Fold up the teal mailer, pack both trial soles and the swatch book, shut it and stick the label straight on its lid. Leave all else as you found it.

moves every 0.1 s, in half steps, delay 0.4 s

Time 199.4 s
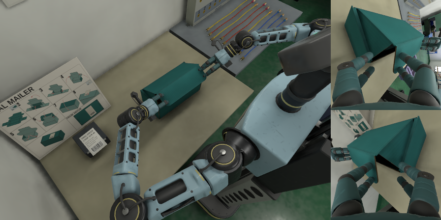C562 R545686404429563470537570561053t518465631i519535631m481534631r481465631e661642418 L490686359544563564567430524053t519535631i519465631m481466631r481535631e477639248

R476454529467500474500t501503500 L476454529467500474500
R494470520480500484500t501500500 L480470510480500484500
R514478517 L480480491
R530482521t500498500 L473482477
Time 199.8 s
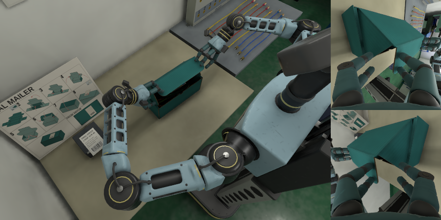C562 R540674411445567451554574539052t518466631i519535631m481534631r481465631e645647425 L484674365560567545549426545052t519534631i519465631m481466631r481535631e470637266

R536476527t500493500i500505500m500505500r500495500 L465484468497496499500t500494500i500506500m500506500r500494500
R527446528t500484500i500515500m500516500r500485500 L458488463484478494500t500488500i500512500m500512500r500488500
R508414523503494501500t500485500 L453494459466456488500t500488500i500512500m500512500r500488500
R484408508514474500500 L453504459453440482500t500497499i500506499m500506499r500494499
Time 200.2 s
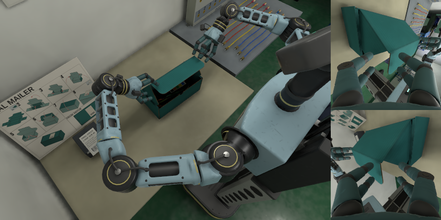C562 R540670415449566445559573533052t519466631i519535631m481534631r481465631e642647427 L480669366565566539544426552052t519534631i519465631m481466631r481535631e469636272

R461424491527450502500 L455514460448432478500t500486496i500522493m500522493r500477493
R443448477537432502500 L469532470448430478500t500495499i500509498m500508498r500491498
R436462470541424505500 L483548485448430478500t500483494i500525490m500524490r500475490
R433474462541422505500 L498558497447432479500t500504502i500493503m500493503r500507503
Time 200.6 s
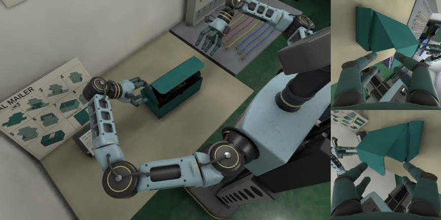C562 R543659419451567444558573537080t519451631i519548632m481548632r481452631e640644428 L473668360560568541528433569031t519523631i519476631m481476631r481524631e470635267

R437482457542422506500e365454489 L509560504447432479500
R438492452544422505500e381444481 L515560509447430479500r500514505e496496512
R439500449544422505500e395432472 L520560513447430479500e496494512
R441506448544422505500e402422465 L525558517452436481500
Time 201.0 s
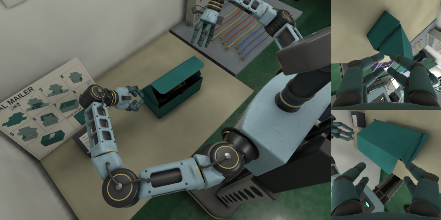C562 R535652416470577444538564567083t519450631i519549631m481550631r481451631e622642430 L468674356554573543493453588003t519512627i519493626m481492626r481507626e471634263

R442508449541424505500e414422458 L531560523459448484500
R442510449542424506500e417428451 L535554525475466490500
R444510450542424506500e418444446 L535546525
R444510450539426506500e422458441 L525528517
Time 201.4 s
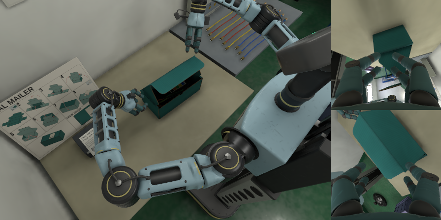C562 R523651407494590457495542590083t519450631i519549631m481550631r481451631e598630426 L471686358546580539450488585023t519520631i519480631m481480631r481520631e471634265

R446510449537434505500 L515514509500498500500
R448510452524456504500
R454508458514476503500
R470506472
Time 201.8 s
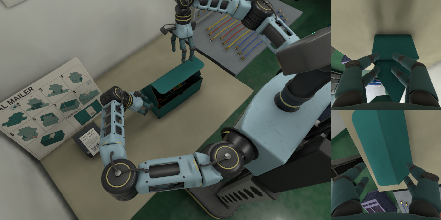C562 R513653400505598480454520586083t519450631i519549631m481550631r481451631e584619418 L476694362544582536437500578024t519520631i519480631m481480631r481520631e470635269

hold
hold
hold
hold
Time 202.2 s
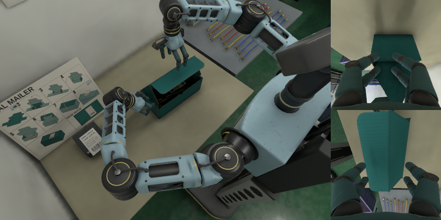C562 R505655393507599492437511577083t519450631i519549631m481550631r481451631e575617409 L476695363544582536437500577024t519520631i519480631m481480631r481520631e470635269

hold
R503506498 L504502500
R504512495 L508506502
R506522491 L512512504
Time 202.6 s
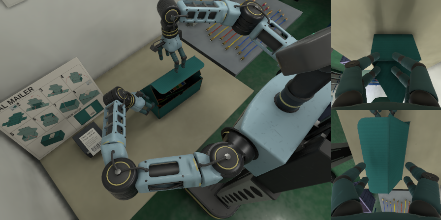C562 R504655392507599492437510577083t519450631i519549631m481550631r481451631e574617409 L476695363544582536437500577024t519520631i519480631m481480631r481520631e470635269

R506530487 L513516506
R508538486 L512522504
R506540484 L509524504
R508542486 L507522503
R507544488 L506516501
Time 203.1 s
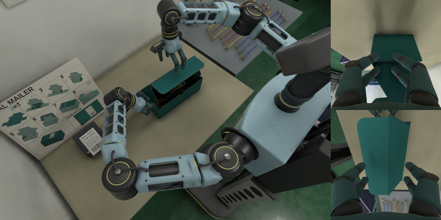C562 R504658391507599492437510577083t519450631i519549631m481550631r481451631e575619410 L477696363544582536437500577024t519520631i519480631m481480631r481520631e470636270

R511544491
R512544490 L504508500498500501500
R512542490
R511542491502500503500
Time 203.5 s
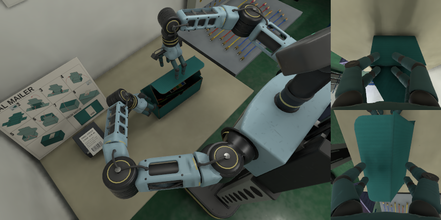C562 R505663389507599492437510577083t519450631i519549631m481550631r481451631e575621411 L478699364544582536437500577024t519520631i519480631m481480631r481520631e470637271

R509544492505500504500r500499500 Lm500499501
R507544496507500507500
R503544498510500508500
R499544503511500510500
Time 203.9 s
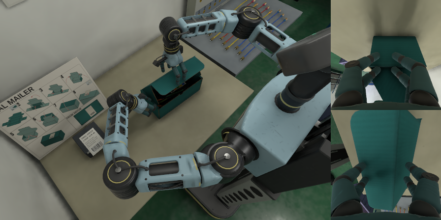C562 R506672387507599492437510577083t519450631i519549631m481550631r481451631e576626413 L478700364544582537437500577024t519520631i519480631m481480631r481520631e470637271

R495544508512500511500 Lm500498501r500501501
R492542514512500511500
R490538518507500507500
R487534520501500502500t499502501
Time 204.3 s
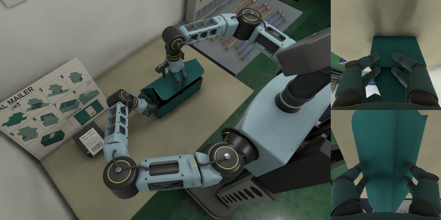C562 R507679386503600497437505577084t519450631i519549631m481550631r481450631e577628414 L478700364545582537437500577024t519520631i519480631m481480631r481520631e470637271

R487528517i500501500
R491522515r500502501 Lr500501501
R495514510499500498500i500499500m500499500r500504501 Lm500497501
Rt501507500i500491500m500491500r500511501
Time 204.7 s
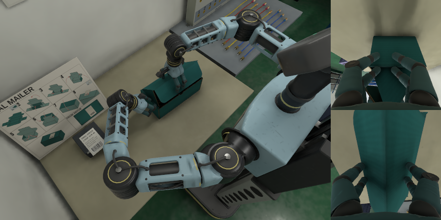C562 R506685388498600502437497577085t519449631i519549631m481550631r481448631e578630415 L478700364544582537437500577024t519520631i519480631m481480631r481520631e470637271

R500504504m500491501
hold
Ri500493501m500493501 L504506500m500497502
Ri500493501
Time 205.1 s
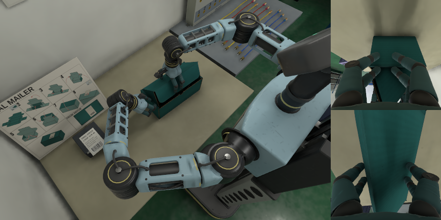C562 R504689390499600501437499577085t518448631i519550631m481550631r481448631e577632414 L478700364544582537436500577024t519520631i519480631m481480631r481520631e470637271

hold
Lr500502501
hold
Lm500496501
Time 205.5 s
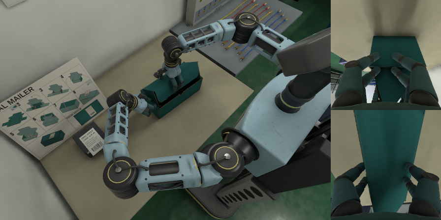C562 R503689391499600501437498577079t519452631i519547631m481547631r481452631e577632414 L478700364544582537437500577024t519520631i519480631m481480631r481520631e470637271

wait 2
R507512496509500506500
R511520491519500514500 Lm500495501
R514530489526500522500
R514530489526500522500t500502500i500495500m500495500r500504500
R511522491t500501500i500498500m500498500r500501500
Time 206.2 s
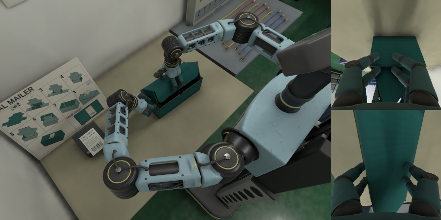C562 R503689391499600502437498577078t519452631i519547631m481547632r481452631e577632414 L478700364545582537437500577024t519520631i519480631m481480631r481520631e470637271

R509514492505500504500t500498500i500501500m500501500r500498500
R507506493495500496500t500496500i500503500m500503500r500496500
R509502492487500491500t500494500i500504500m500504500r500495500
R511500491485500488500t500494500i500504500m500505500r500494500 Lm500495501
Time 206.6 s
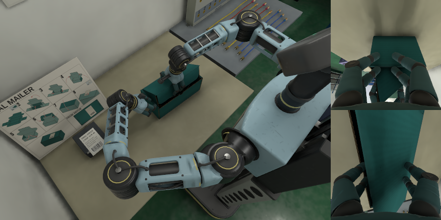C562 R505693389486598517438478575078t519453631i519547631m481547631r481453631e579631416 L478700364544582537437500577024t519520631i519480631m481480631r481520631e470637271

R511498491483500487500i500503500m500504500r500495500 Lr500503501
R511502491483500487500t500498500r500498500
R509504492481500486500t499500500i500499501m500500501 L504506500m500495501
R508508495480500484500t500501500r500501500 L501500497
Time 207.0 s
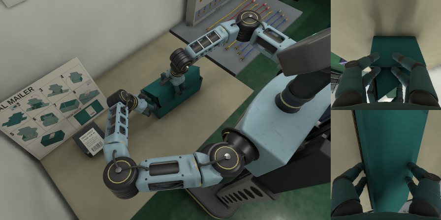C562 R506693388489598513438482576091t519447631i519554631m481554631r481448631e579632416 L478700364544582537436500577024t519520631i519480631m481480631r481520631e470637271

R508514495480500484500i500494502m500495502 L496490493
R507516496480500484500i500492502m500493502 L488478489m500495501
R507516496480500484500i500492502m500493502 L484464486m500499500r500501500
R505514497484500486500i500492502m500493502 L486464485m500503499r500499499
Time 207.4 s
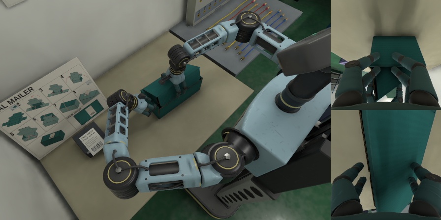C562 R507693386495600505437493577099t518445631i519560630m481561630r481445631e579633415 L478700364544582537437500577024t519520631i519480631m481479631r481521631e470637271

R506510498488500489500i500492502m500493502 L490468488m500504499r500498499
Ri500492502m500492501 L495480492
R506504498494500494500i500492502m500492501
hold
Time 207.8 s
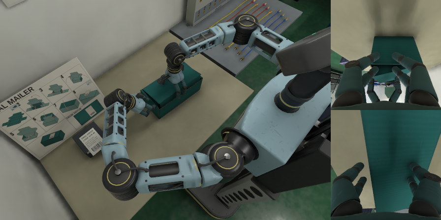C562 R507695386503600496437505577095t519446631i519557631m481558631r481446631e578635414 L475696362544582536437500577024t519520631i519480631m481476632r481522632e470636268

Ri500491501m500492501
hold
R507504496i500491501
hold
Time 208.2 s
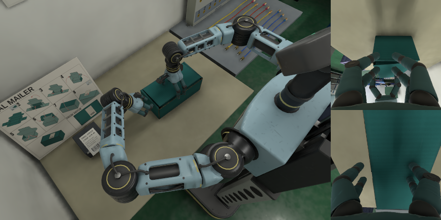C562 R507695386505600494437508577094t519446631i519556631m481556631r481446631e577636414 L474693360544582536437500577024t519520631i519480631m481479631r481521631e470635267

L503498501
hold
Ri500492501 L504498502
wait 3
R505508497i500493502m500495502
R505510497
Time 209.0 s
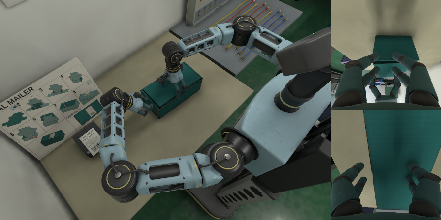C562 R507695386505600494437508577092t519446631i519554631m481554631r481446631e577636414 L474693361544582536437500577024t519520631i519480631m481479631r481521631e470635268

R505512497
R505512497m500496501
Ri500495501
Ri500496500
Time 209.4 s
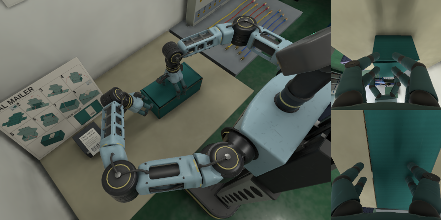C562 R507696386505600493437509577090t519446631i519552632m481554632r481446631e577636414 L475693361544582536437500577024t519520631i519480631m481479631r481521631e470635268

hold
Ri500497500m500496500
hold
Ri500498500m500497500
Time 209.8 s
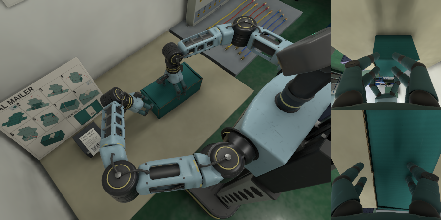C562 R507696386505600494437508577090t519446631i519552632m481554632r481446631e577636414 L475693361544582536437500577024t519520631i519480631m481479631r481521631e470635268

R505490497i500499501 L495494496t500501500i500499500
R505462497 L485486491
R507436500496514498500t500512500i500487500m500487500r500512500 L465470482
R514418503502542499500i500490499 L446454471
R526424512504566500500t500512500i500491499m500489500r500511500 L436446470508508509500
R544436521504580500500t500512500i500490500m500489500r500511500 L438448480521518525500
R561452532504584500500t500512500i500488500m500488500r500511500 L446456497530528540500
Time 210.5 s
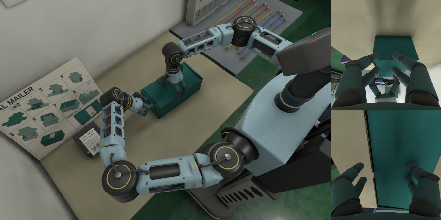C562 R508694385506600493437509577088t519446631i519551632m481552631r481446631e577634414 L473692360544582536437500577025t519521631i519479631m481479631r481521631e470635267

R570462539504586500500t500512500i500488500m500488500r500511500 L449462513537534547500
R573470541506586498500t500512500i500488500m500488500r500512500e569474537 L455468526538536549500
R575472540505586497500t500505500i500495500m500495500r500512500 L457474537538536549500
R575474540505586497500t500505500i500494500m500494500r500505500 L462478545538536549500
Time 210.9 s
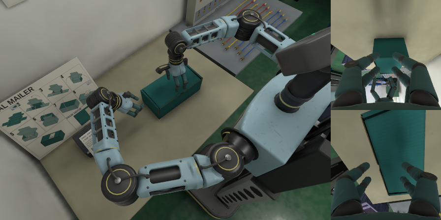C562 R512682388503600493469508595060t519462631i519538631m481538631r481460631e584629419 L462684356540583539442491581026t519521631i519479631m481479631r481521631e471633264

R575474540505586497500t500503500i500496500m500496500r500506500 L464482551538536549500
R572474539506584498500t500509498i500487497m500486497r500512497 L468484554538534549500
R571474538506582498500t500501499i500498499m500497499r500503499 L469486553537534547500e495504515
R564478533506572498500t500499500m500501500 L473488548534530542500
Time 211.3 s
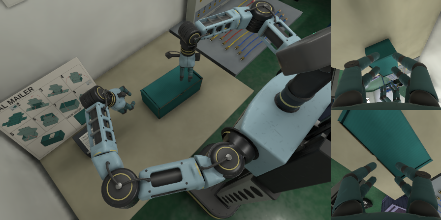C562 R523676394501600495517505598037t519474631i519527631m481527631r481473632e596625425 L454679361527582550466459585026t519521631i519479631m481479631r481521631e471633263

R550482527503558498500t500497501i500504501m500504501r500497501 L479490537529524534500
R535488518502540499500 L486494523519516523500
L493496512
R509496504
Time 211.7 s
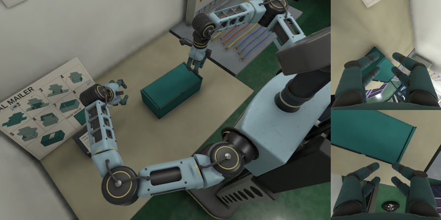C562 R535672401499600499561502579025t519479630i519520630m481519630r481480630e608623429 L448676370517576563498437577026t519521631i519479631m481479631r481521631e470634265

hold
hold
L504500500
hold
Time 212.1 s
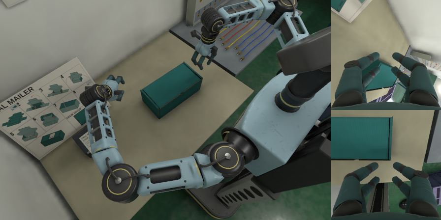C562 R540670404499600500577501563030t519477631i519523631m481523631r481477631e613622429 L445675374513571569513430570026t519521631i519479631m481479631r481521631e470635266

L507504496504498500500
L513514487512496497500
L521530470523490492500
L529542448535480487500
L533548425544468486500
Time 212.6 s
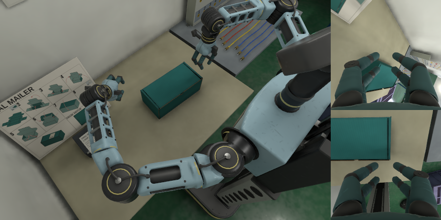C562 R540670404500600500577500563030t519477631i519523631m481523631r481477631e613622429 L445675374513571570513429569026t519521631i519479631m481479631r481521631e470635266

L534546398545454488500
L530540372538440492500
L526534351526430496500
L523528343512426500500e593428396
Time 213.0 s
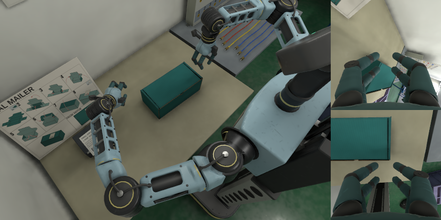C562 R540670404500600500577500563030t519477631i519523631m481523631r481477631e613622429 L449681368509557582503418557026t519521631i519479631m481479631r481521631e474638253

L523522346498428504500e585414425
L521518361487436506500
L519514388483450506500
L513506428486468504500
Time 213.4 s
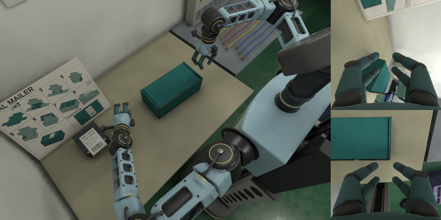C562 R540670404500600500577500563030t519477631i519523631m481523631r481477631e613622429 L452687345479541589482409538026t519521631i519479631m481479631r481521631e489632231

L508502464490484504500
R502500499 L503500486
L502500496
hold
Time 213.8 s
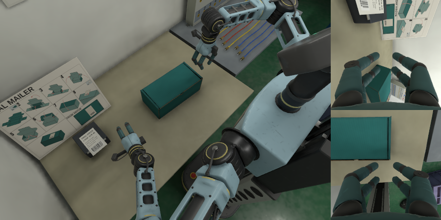C562 R541670404500600500577500563030t519477631i519523631m481523631r481477631e613622429 L455690324451546574473411537026t519521631i519479631m481479631r481521631e500620224

hold
hold
B500505500
B500516500
B500531500
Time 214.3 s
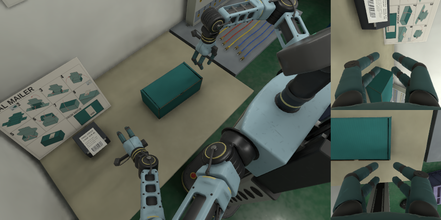C562 R540670404500600500577500563030t519477631i519523631m481523631r481477631e613622429 L455690323449547572473412539026t519521631i519479631m481479631r481521631e500618224

R495498492502500499500 B500543500
B500549500
B500548500
B499540500
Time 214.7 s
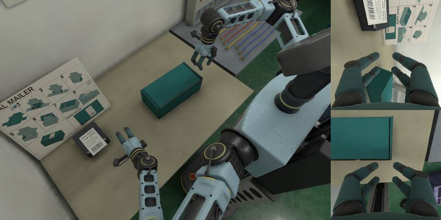C562 R537670401499600499577501563030t519477631i519523631m481523631r481477631e608622425 L452689320449547572473412539026t519521631i519479631m481479631r481521631e496618220

B499525500
hold
hold
hold
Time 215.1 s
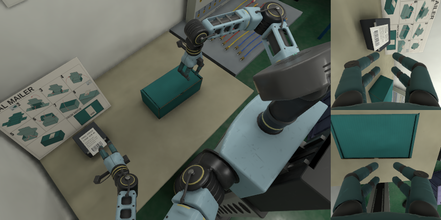C562 R521670385500600501577499563030t519477631i519523631m481523631r481477631e594622412 L436691304449547572472412538026t519521631i519479631m481479631r481521631e482618206

hold
hold
hold
hold
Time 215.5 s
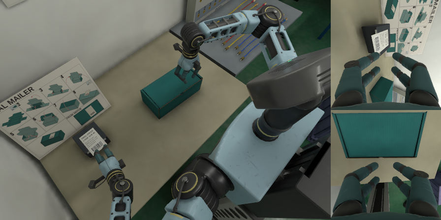C562 R521670385500600500577500563030t519477631i519523631m481523631r481477631e594622410 L436690304449547572473412539026t519521631i519479631m481479631r481521631e481618205

hold
L501506502502500503500
L495518503505500504500
L489536505509500506500
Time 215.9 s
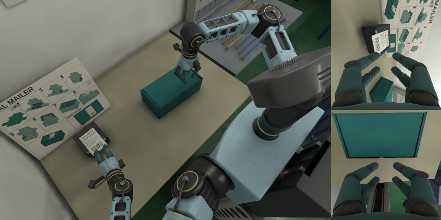C562 R521670384500600500577500563030t519477631i519523631m481523631r481477631e593622410 L435690303449547572473412538026t519521631i519479631m481479631r481521631e481618205

L485550507513500509500
L482560509516500511500
L481564512517500513500
L481564515514500510500
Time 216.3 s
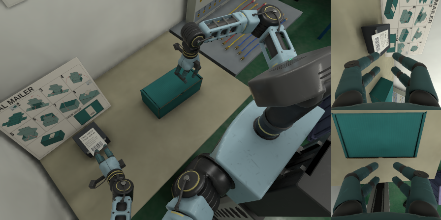C562 R521670385500600500577500563030t519477631i519523631m481523631r481477631e593622410 L435693304448545573475410537026t519521631i519479631m481479631r481521631e479621205

L477558519510500508500
L471542528506500506500
L465524534
L467508533
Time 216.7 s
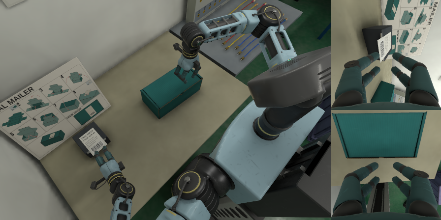C562 R521670385500600500577500563030t519477631i519523631m481523631r481477631e593622410 L431703306446534577480406528026t519521631i519479631m481479631r481521631e472631209

L474500526
L486498516
hold
hold
